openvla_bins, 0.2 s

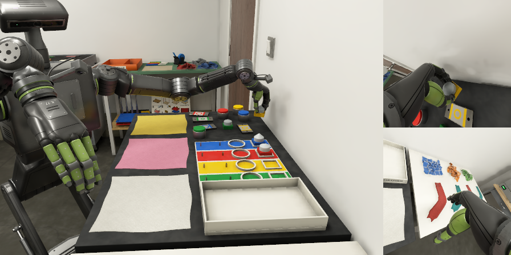R -215 79 509, 2 92 39, 77 24 -60, 96, tips 15 -12 123, 21 106 124, 4 106 125, -13 107 122, -28 104 102. L 308 -85 1208, 6 90 43, -74 33 -59, 31, tips 14 -21 124, 24 -66 125, 6 -67 125, -10 -42 57, -22 -41 52. Base. Camera 494, -2 -92 -38

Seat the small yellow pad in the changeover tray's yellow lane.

128 128 128 128 128 128 255 128 128 128 128 128 128 128 128 128 128 128 128 128 128 128 126 134 108 128 147 136 43 128 128 128 128 128 128 128 128 128 128 127 127 128 127 127 128 128 128
